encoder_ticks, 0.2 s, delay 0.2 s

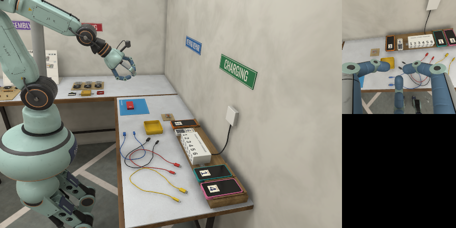R joints -2 -30 140 6 18 121, 369 23 391, 71 6 -70, -37 -81 -45, 25, tips 0 -28 133, 15 8 133, -15 8 133. Torso joints 285. Base. Camera 303 -957 708, 22 86 -46, 97 -23 5
2022,1703,3640,2120,2250,3426,25,0,-28,133,15,8,133,-15,8,133,285,0,0,2048

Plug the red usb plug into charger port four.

2062,1766,3649,2215,2205,3488,17,0,-18,133,13,7,133,-13,7,133,285,0,0,2048
